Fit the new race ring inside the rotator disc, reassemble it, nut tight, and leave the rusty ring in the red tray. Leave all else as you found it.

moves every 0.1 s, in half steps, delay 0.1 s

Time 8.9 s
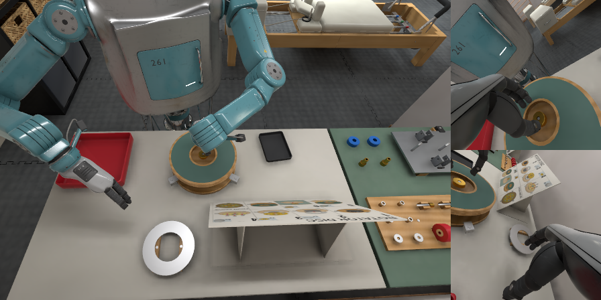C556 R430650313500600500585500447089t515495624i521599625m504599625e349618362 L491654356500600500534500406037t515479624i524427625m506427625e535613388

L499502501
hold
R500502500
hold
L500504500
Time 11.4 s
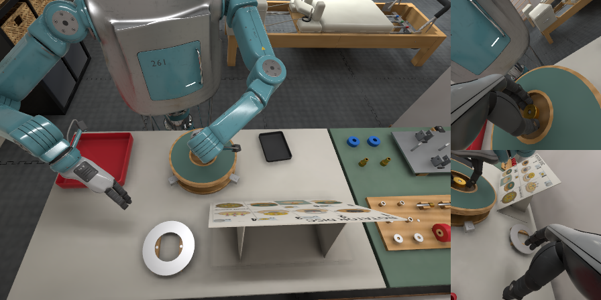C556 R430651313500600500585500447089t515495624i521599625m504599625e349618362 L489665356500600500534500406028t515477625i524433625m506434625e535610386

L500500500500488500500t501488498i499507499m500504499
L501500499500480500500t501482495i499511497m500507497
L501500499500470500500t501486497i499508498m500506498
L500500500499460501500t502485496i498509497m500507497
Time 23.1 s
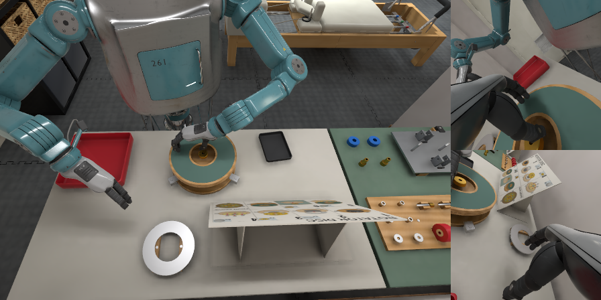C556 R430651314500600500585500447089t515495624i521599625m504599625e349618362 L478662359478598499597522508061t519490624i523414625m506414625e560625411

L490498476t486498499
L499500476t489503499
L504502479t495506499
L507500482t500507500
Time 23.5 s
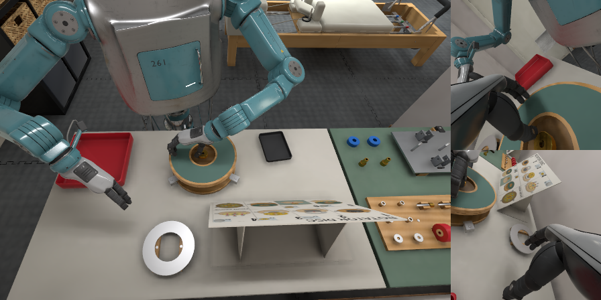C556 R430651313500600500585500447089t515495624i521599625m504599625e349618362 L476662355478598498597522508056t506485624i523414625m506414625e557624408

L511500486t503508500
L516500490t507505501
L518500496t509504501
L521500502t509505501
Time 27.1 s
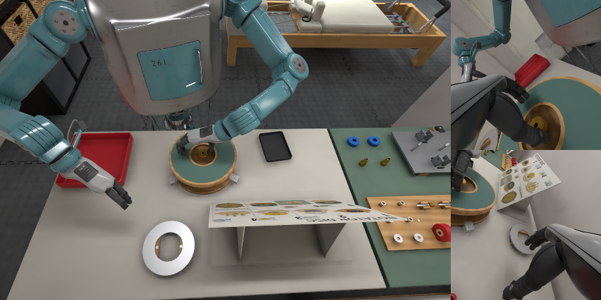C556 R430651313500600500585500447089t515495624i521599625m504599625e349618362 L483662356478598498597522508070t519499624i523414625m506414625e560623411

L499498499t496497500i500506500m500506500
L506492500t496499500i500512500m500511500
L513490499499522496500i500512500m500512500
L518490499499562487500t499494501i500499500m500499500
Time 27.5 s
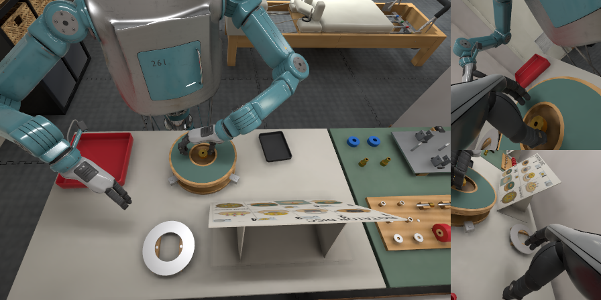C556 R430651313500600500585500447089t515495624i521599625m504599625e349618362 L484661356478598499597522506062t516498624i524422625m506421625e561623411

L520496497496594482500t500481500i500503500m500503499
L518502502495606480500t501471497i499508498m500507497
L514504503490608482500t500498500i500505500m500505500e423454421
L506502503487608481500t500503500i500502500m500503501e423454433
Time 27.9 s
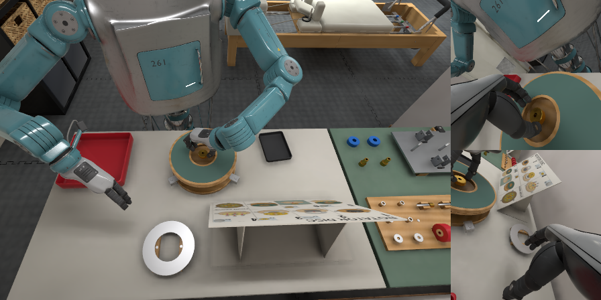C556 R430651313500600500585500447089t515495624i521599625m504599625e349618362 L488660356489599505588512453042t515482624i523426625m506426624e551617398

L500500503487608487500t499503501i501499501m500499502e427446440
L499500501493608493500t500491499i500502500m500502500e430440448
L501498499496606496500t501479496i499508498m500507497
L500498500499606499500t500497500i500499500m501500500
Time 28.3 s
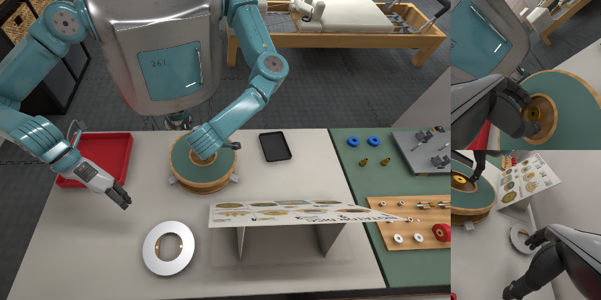C556 R430651313500600500585500447089t515495624i521599625m504599625e349618362 L489661356499600500530501405038t515481624i524428625m506428625e536606385

L500504500500606500500i501498501m500498501
L500510500499606499500
L500514500499584499500e476486493
L500516500500542500500
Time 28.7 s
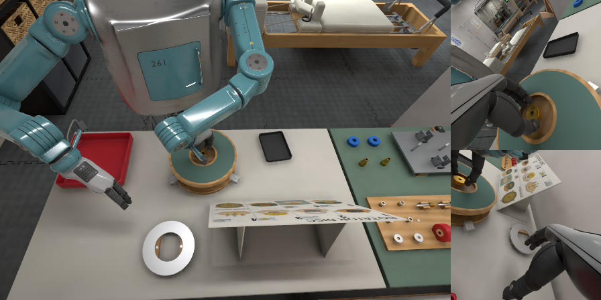C556 R430651313500600500585500447089t515495624i521599625m504599625e349618362 L489662356500600500449500414034t515477624i524428626m506429625e525603381

L500514500500512500500
L499508501
hold
hold
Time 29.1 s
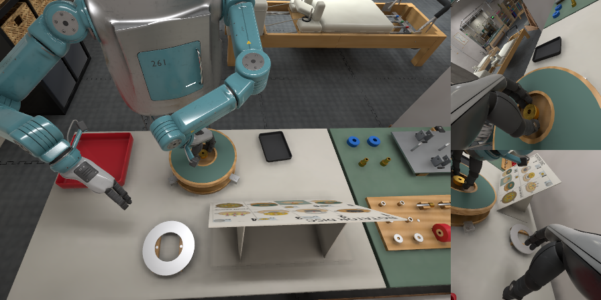C556 R430651313500600500585500447089t515495624i521599625m504599625e349618362 L489664356500600500439500420034t515477624i524428626m506428625e524602381

hold
L501500499500498500500t500498500i500504500m500503500
L501500499500496500500t500495500i500506500m500505500
L500500500500494500500i500507500m500505500
L500500500500494500500t500496500i500507500m500505500
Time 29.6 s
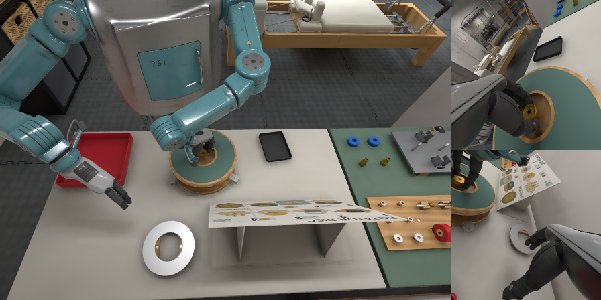C556 R430651313500600500585500447089t515495624i521599625m504599625e349618362 L489664356500600500441500419028t515475624i524432626m506432625e524602381

L500500500500490500500t500501500i499502499m500505500
L500502500500486500500i499501499m500503500
L499502499500478500500t501492498i499506498m500503498
L499500499500466500500t501485497i499509498m500504498
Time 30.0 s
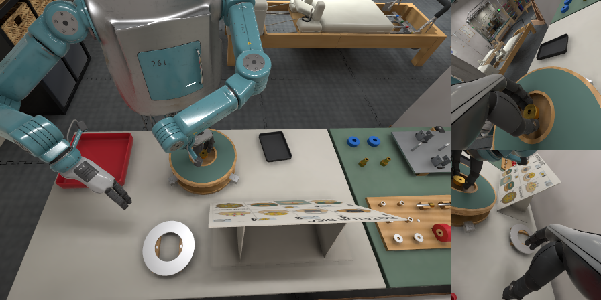C556 R430651313500600500585500447089t515495624i521599625m504599625e349618362 L489664356500600500448500415027t515476624i524434626m506435626e524603381

L499500499500436500500t501484496i499510498m500505497
L500500500500408500500t501487497e534514512
L501500499501394501500t502487497m500506498e554502515
L500500500501392501500t502485496i498511497m500507498
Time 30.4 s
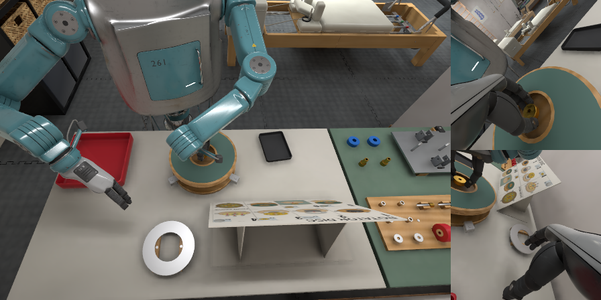C556 R430651313500600500585500447089t515495624i521599625m504599625e349618362 L489664356500600500496500400024t514474624i525435626m506435625e527605383

L500500500500392500500t502483496e582510532
L500500500499392501500t502482495i498512497m499508497
L503500500499390501500
L503500500500390503500
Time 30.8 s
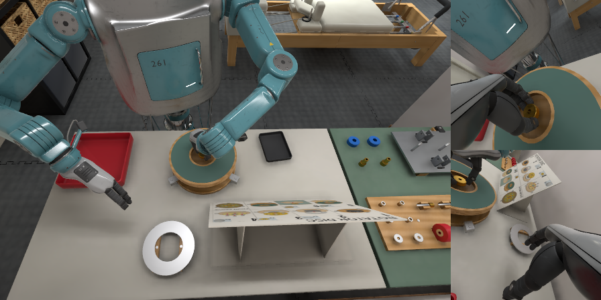C556 R430651313500600500585500447089t515495624i521599625m504599625e349618362 L489664356501600500560499420024t514474624i525435626m506435625e543607388

L500500500500390503500
L500498500499392501500
L500498500499396501500
L500498500500400503500
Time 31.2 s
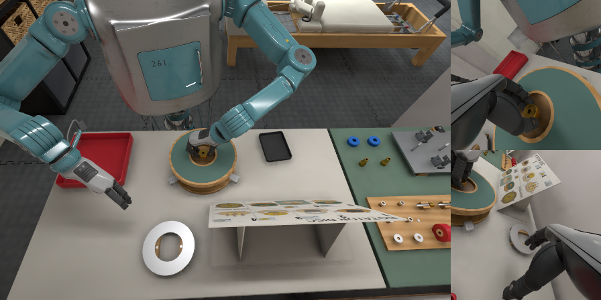C556 R430651313500600500585500447089t515495624i521599625m504599625e349618362 L489664356501600500599499487023t514473624i525435626m506435625e560610401

L499500501500402503500e532520550
L499498501499402501500e509560552
L499498501499398501500
L500498500499392501500
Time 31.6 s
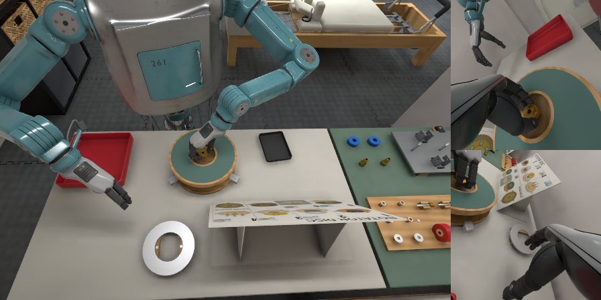C556 R430651313500600500585500447089t515495624i521599625m504599625e349618362 L489664356501600500578499562023t514473624i525435626m506436625e566615412

L500498500500390500500
L500498500500390500500
L499498501499416501500
L497496500500458500500t504482495m500507497
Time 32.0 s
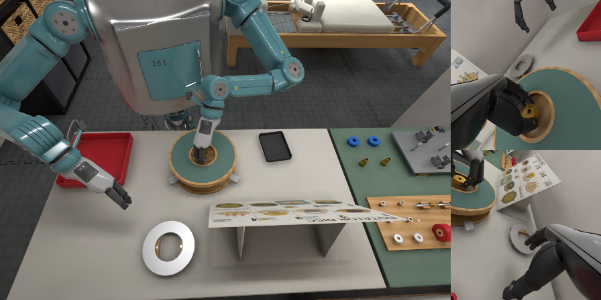C556 R430651313500600500585500447089t515495624i521599625m504599625e349618362 L489664356500600500513500599023t514473624i525435626m506436625e559628414

L500494500
L500490500
L499484501499502499500t503485496i498511497m500505498
L499480501t502487497i498509497m500504499e504484487
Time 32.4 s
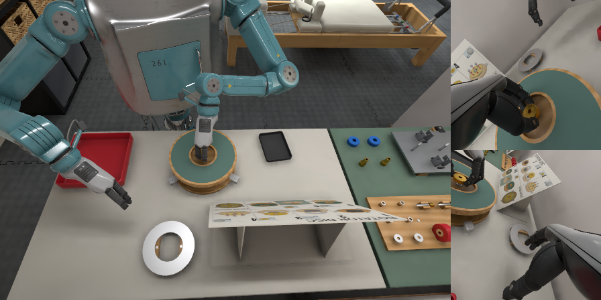C556 R430651313500600500585500447089t515495624i521599625m504599625e349618362 L489662356500600500503500600023t515474624i525435626m506436625e555631412

L500476500e506480486
L500476500t502485496i498510496e502484487
L500482500t502483496i498511497m500506498
Lt502482495i498512497
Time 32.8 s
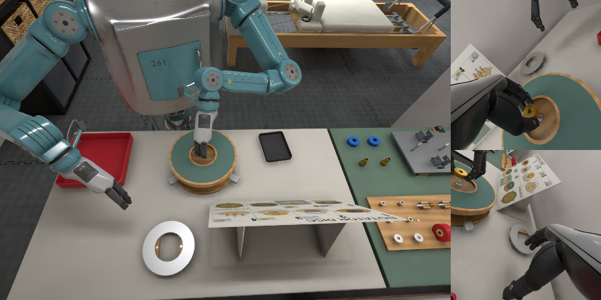C556 R430651313500600500585500447089t515495624i521599625m504599625e349618362 L489658356500600500504500600024t515474624i524435626m506436625e556627410

hold
Lm500507497
hold
L506498497
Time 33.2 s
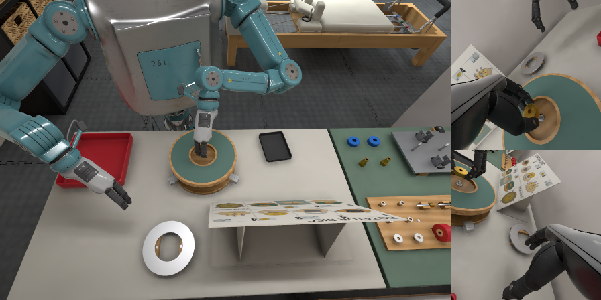C556 R430651313500600500585500447089t515495624i521599625m504599625e349618362 L489657356500600500504500600023t515474624i524435626m506436625e556627409

L530496490
L557492484
L579496478
L592500474
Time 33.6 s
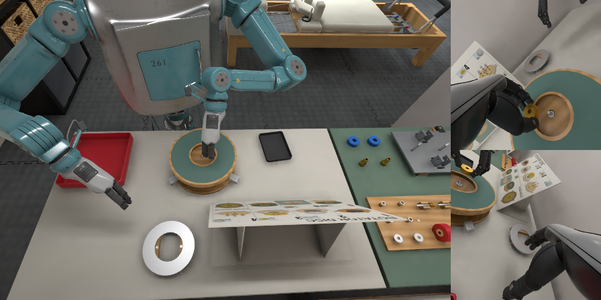C556 R430651313500600500585500447089t515495624i521599625m504599625e349618362 L497656354500600500504500600023t515474624i524435626m506436625e560625412

L598502474
L599502473
L598504471
L594510473
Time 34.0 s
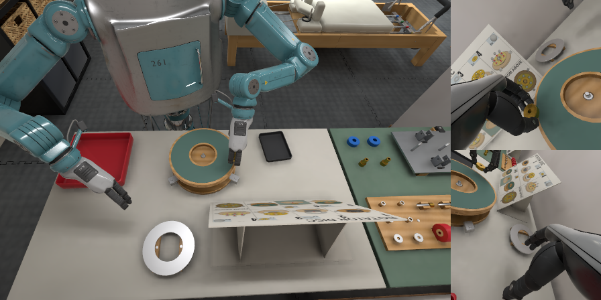C556 R430651313500600500585500447089t515495624i521599625m504599625e349618362 L515657349500600500504500600023t515474624i524435626m506436625e570620422

L581530477e522484531
L564550482
L538568490
L516578499
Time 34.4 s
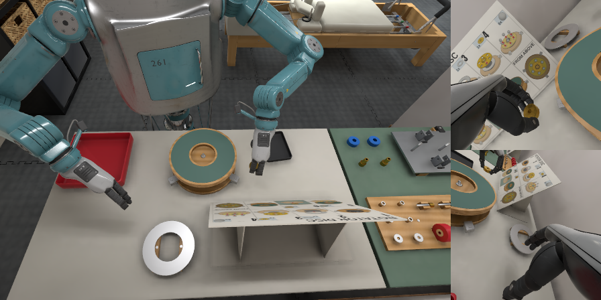C556 R430651313500600500585500447089t515495624i521599625m504599625e349618362 L532662344499600500504500600023t515474624i524435626m506436625e575617428

L501578501
L499568501
L500552500
L500534500
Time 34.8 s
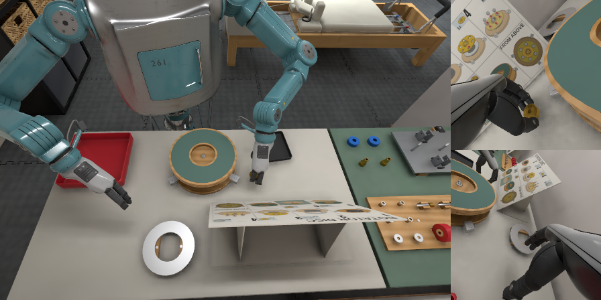C556 R430651313500600500585500447089t515495624i521599625m504599625e349618362 L534678343500600500504500600023t515474624i524435626m506436625e572623431

L499516499
Lt501482495i498512496m500506498
hold
hold
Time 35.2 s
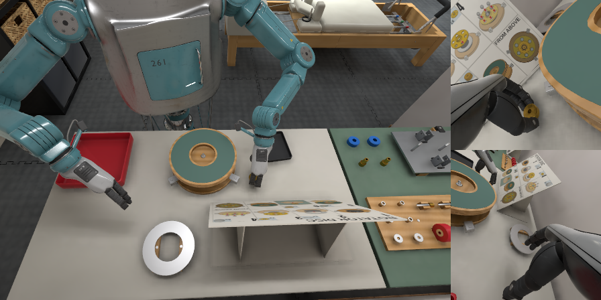C556 R430651313500600500585500447089t515495624i521599625m504599625e349618362 L534683343500600500503500600023t515474624i524435626m506436625e571625431

L500500500501500499500t501487497i498508498m500504499
Lt501496499i499502499m500501499
Lt501501500i500499500m500499500
Lt501501500i500499500
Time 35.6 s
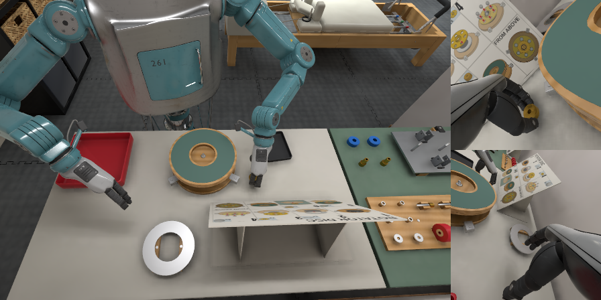C556 R430651313500600500585500447089t515495624i521599625m504599625e349618362 L533683343500600500503500600025t514474624i524434626m506435625e571625431

Lt500502500i500498500m500498500
Lt500502500i500497500m500497500
Lt500505500i500492500m500494500
hold
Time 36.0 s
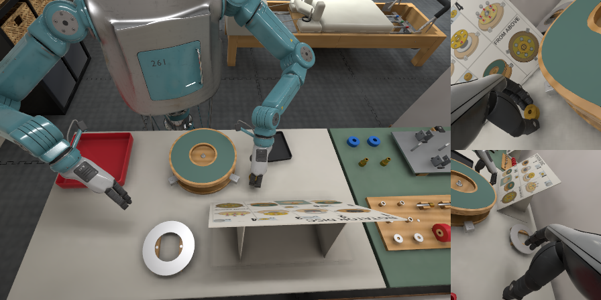C556 R430651313500600500585500447089t515495624i521599625m504599625e349618362 L534683343500600500503500600030t514477624i524432626m506432625e571625431

Lt501502500i500496500
Lt501499500
R506500503 L500496500i499501500
R527500510 L500480500
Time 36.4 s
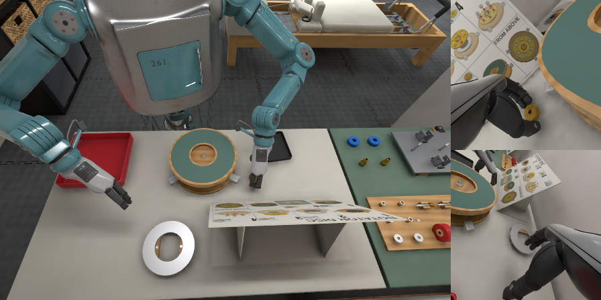C556 R430651313500600500585500447089t515495624i521599625m504599625e349618362 L534683343500600500503500600037t515479624i524426626m506428625e571625431

R551500520501502501500 L500460500
R575500530503504503500 L500434500
R589500536501504504500 L501416501500502500500e523460495
R596500541501502504500 L508408506500514500500
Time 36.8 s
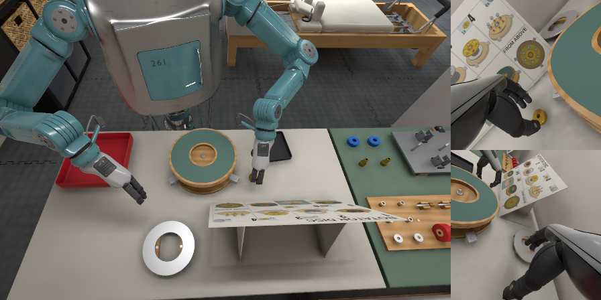C556 R440651317499600501584502446089t515495624i521599625m504599625e357623358 L534675343500600500503500600036t515479624i523427626m506428625e572622430

R596500541503502503500 L517412511500528500500
R596500541501504501500 L522428520500544500500
R597500539501504501500 L527446524501556501500
R597500539501504504500 L531464526501560501500
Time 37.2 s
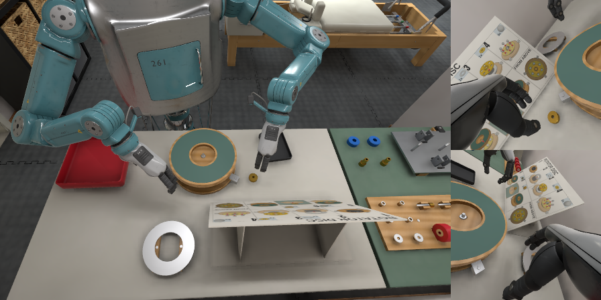C556 R462651327496600503582505443089t515495624i521599625m504599625e376631352 L537656347501600500527500596036t515479624i523427626m506428625e579612432

R597500539 L534476526500562500500
R596500541501502501500 L534484526500562500500
R596500541503504503500 L532490527503562500500
R596500541503504503500 L531496526503562500500
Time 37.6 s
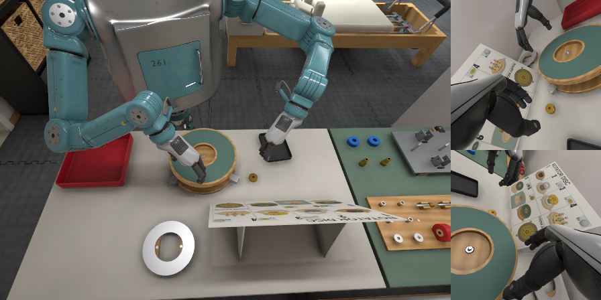C556 R482651335494600504581507442089t515495624i521599625m504599625e397634349 L544651352500600500566500575036t515479624i523427626m506428625e582606437

R594504539e589484499 L531500526500562500500
R586516536501502501500e571480498 L531502526500562500500
R570530529501504501500e557490506 L527500524500556500500
R541550516 L517500514501534499500
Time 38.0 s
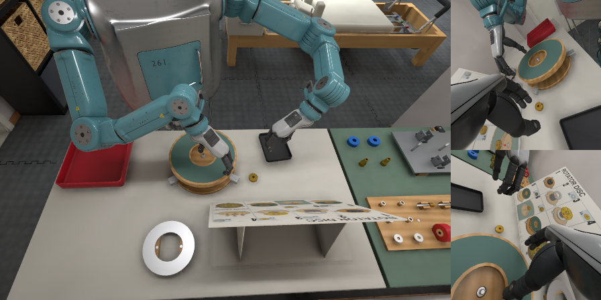C556 R499653342492599506580510440089t515495624i521599625m504599625e416632349 L549650357500600500589500545036t515479624i523427626m506428625e582606435

R514562506 L507500504501512499500
R499558501 L500500500
R497542500
R500522500
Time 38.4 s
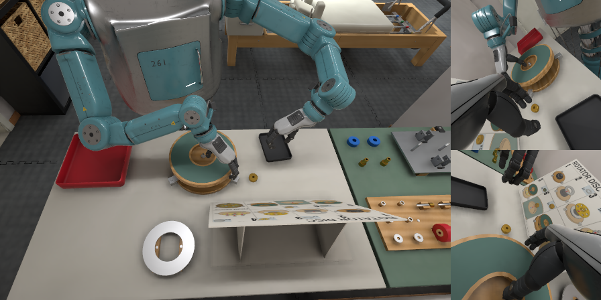C556 R504665344492599507579511439089t515495624i521599625m504599625e419635352 L551650359500600500595500531036t515479624i523427626m506428625e581606433

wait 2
Rt500501500i500499500m500499500
Rt500506500i500494500m500495500
hold
Rt500505500i500495500m500495500
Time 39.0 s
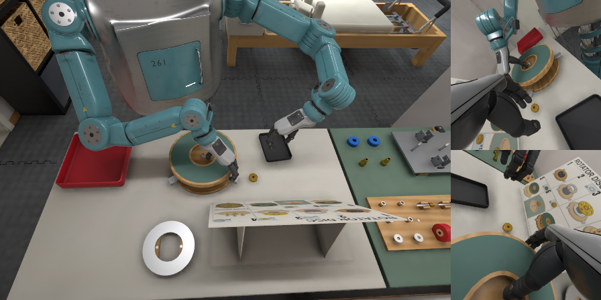C556 R504667344492599506579510439086t515496624i521597625m504597625e418636353 L551650359500600500595500531036t515479624i523427626m506428625e581605433

Rt500505500i500495500m500495500
Rt500505500i500495500m500495500
Rt500505500i500494500m500495500
Rt500505500i500500501m500495500
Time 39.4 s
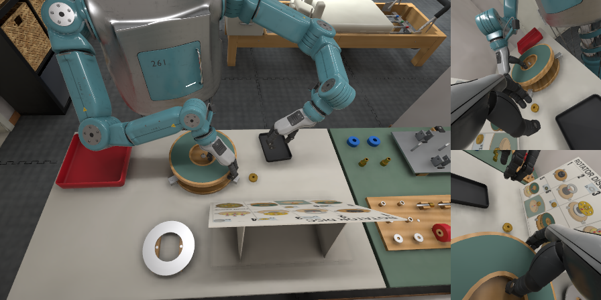C556 R504667344492599506579510439074t515502624i521591625m504592625e418636353 L551650359500600500595500531036t515479624i523427626m506428625e581605433

Rt500505500i500501500m499500500
Rt500501500i500498500
Rt501525498i499480499m500491499
Rt503547489i499465495m501482497
Rt506559478i499456490m501476495
R499492501
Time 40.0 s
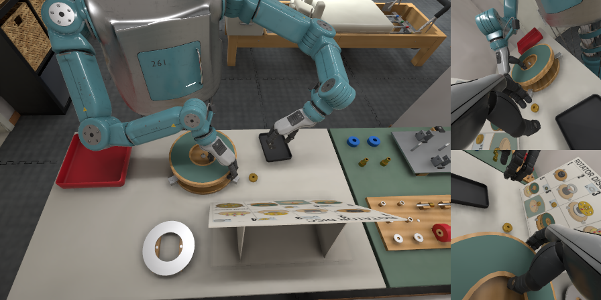C556 R504667344492599506579510439066t515508624i521589625m504589625e418636353 L551650359500600500595500531036t515479624i523427626m506428625e581605433

R499482501t506560476i499456489m501476495
R500464500
R500446500t505559476
R486442489
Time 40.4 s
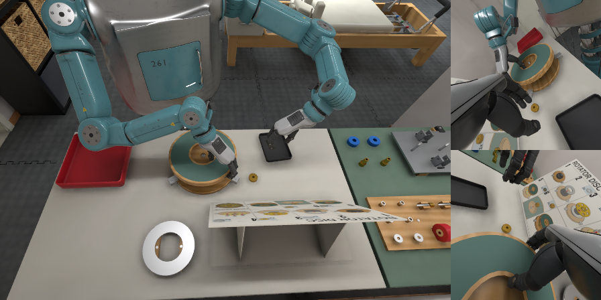C556 R504664344492600506579510439064t516509625i519589625m504588625e418635352 L551650359500600500595500531036t515479624i523427626m506428625e581606433

R464450471
R438468451
R423488441
R413502437
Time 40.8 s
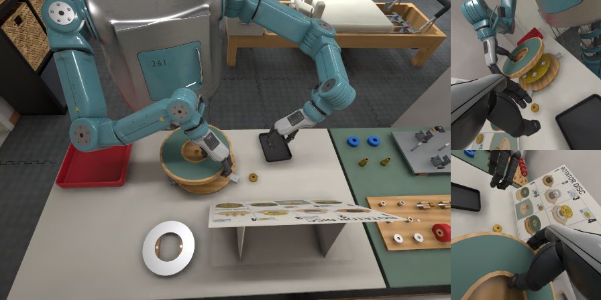C556 R497654339493600506579509439064t516509625i519589625m504588625e414632348 L552650359500600500595500531036t515479624i523427626m506428625e581605433

R410504434
R410504434e414484489
R412504433
R412504433
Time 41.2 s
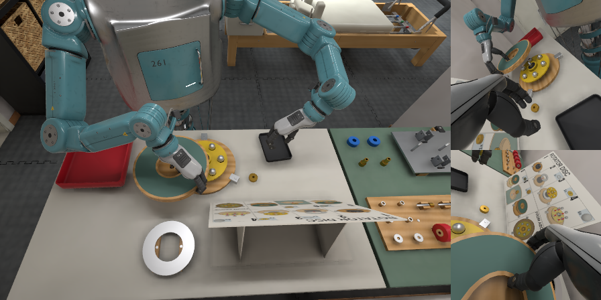C556 R481655327493600506579509439064t516509625i519589625m504588625e395631346 L551650359500600500595500531036t515479624i523427626m506428625e581606433

R413504434503500506500
R413504434
R412504433t503559476
R410504434
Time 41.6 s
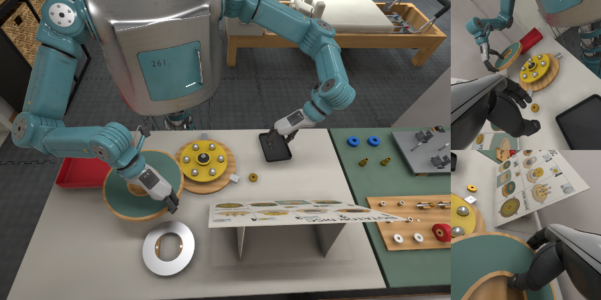C556 R461657311492599506579510440064t516509625i519589625m504588625e380627347 L551650359500600500595500531036t515479624i523427626m506428625e581606433

R410504434
R410504434
R410504434
R420514441
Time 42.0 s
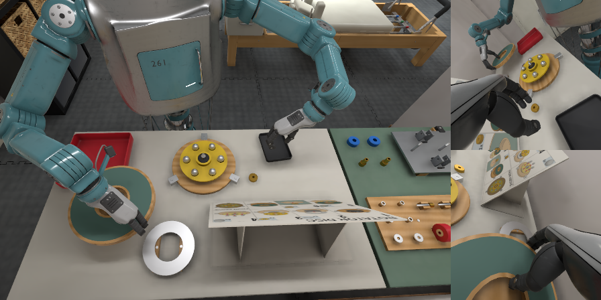C556 R442658297492599506579510440064t513509625i519588625m504588625e369622349 L551650359500600500595500531036t515479624i523427626m506428625e581606433

R433532448
R454552464
R478562483
R494568497
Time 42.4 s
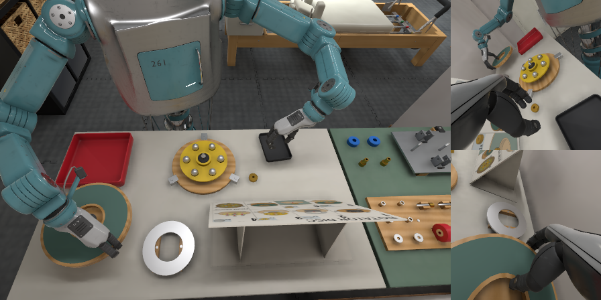C556 R428665287492599507579510440064t512509625i519588625m504588625e365621350 L551650359500600500595500531036t515479624i523427626m506428625e581606433

R500564500
R500552500t508559476
R501536501
R500520503
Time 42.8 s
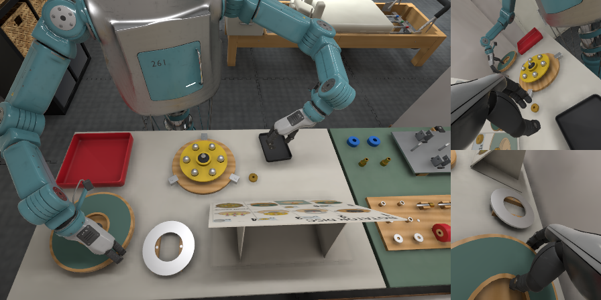C556 R427678286492599506579510440064t512509624i519588625m504588625e367626352 L551650359500600500595500531036t515479624i523427626m506428625e581606433

hold
hold
Rt508558478i501458491m500477496 Li500502500m500501500
R500500500500500500500t503530495i501479499m500489499 Lt500497499i500503499
Rt499500500i499500500m500499500 Lt501491499i500506499m500504499
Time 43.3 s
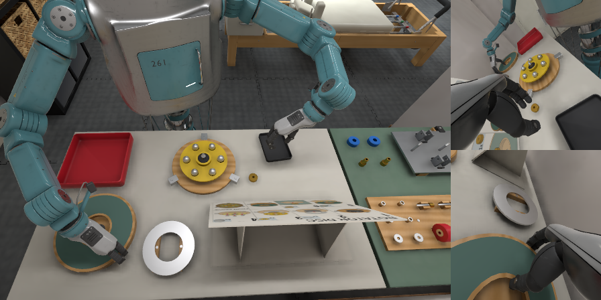C556 R427681286491599506579511439064t513509624i520588625m504588625e367627353 L551650359500600500595500531036t515479624i523427626m506428625e581606433

Rt499499500i498501500m500501500 Lt500499500i500501500m500501500
Rt500499500i498502500m500501500
Rt500499500i499502500m500502500
Rt500498499i500503500m500503500
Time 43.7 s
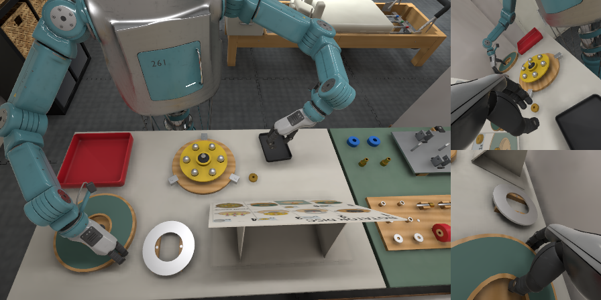C556 R427681286492599506579510439069t512506624i520590625m504590625e367627353 L551650359500600500595500531028t516474624i523431625m506430625e581606433

Rt501493499i501508500m500509500
Rt502488499i501510500m500513500
Rt502490500i501510499m501512500
Rt502495501i501504500m501510500
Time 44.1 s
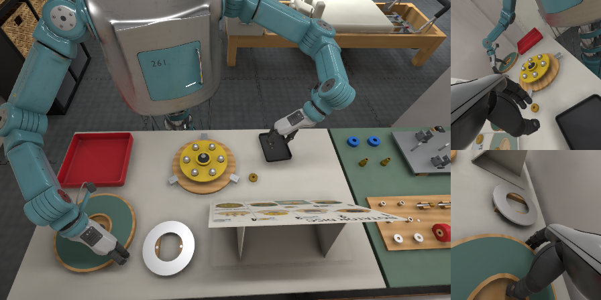C556 R427681286492599506579510439088t514497624i520601625m504600625e367627353 L551650359500600500595500531032t515477624i523430626m506430625e581606433

Rt501500501i501500501m501507500
Ri501497501
Rt500502500i500496500m500503499
Ri500496500
Rm500501499
